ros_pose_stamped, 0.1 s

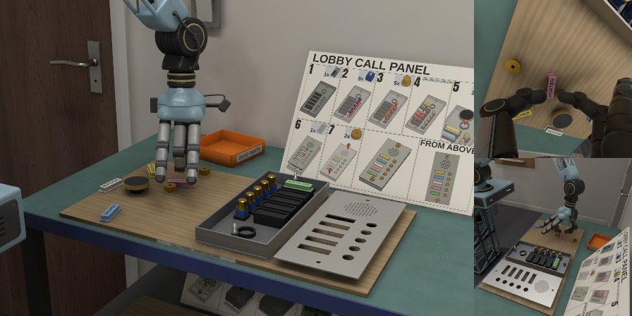R 672 -74 49, -14 -6 -99, -89 -43 15, 18, tips 0 -23 158, 30 120 162, 0 18 160, -30 124 157. Camera -432 -747 557, 84 41 -35, 44 -90 1
pose: {position: {x: 0.6721, y: -0.0738, z: 0.0493}, orientation: {x: 0.844, y: -0.531, z: -0.041, w: 0.063}}
gripper: {position: 0.0180}
thumb: {thumb_x: 0.0000, thumb_y: -0.0228, thumb_z: 0.1580}
index: {index_x: 0.0303, index_y: 0.1195, index_z: 0.1615}
middle: {middle_x: 0.0000, middle_y: 0.0184, middle_z: 0.1598}
ring: {ring_x: -0.0303, ring_y: 0.1241, ring_z: 0.1573}

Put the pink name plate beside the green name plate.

pose: {position: {x: 0.6720, y: -0.0743, z: 0.0469}, orientation: {x: 0.839, y: -0.539, z: -0.043, w: 0.064}}
gripper: {position: 0.0151}
thumb: {thumb_x: 0.0000, thumb_y: -0.0209, thumb_z: 0.1580}
index: {index_x: 0.0303, index_y: 0.1245, index_z: 0.1565}
middle: {middle_x: 0.0000, middle_y: 0.0184, middle_z: 0.1608}
ring: {ring_x: -0.0303, ring_y: 0.1251, ring_z: 0.1573}
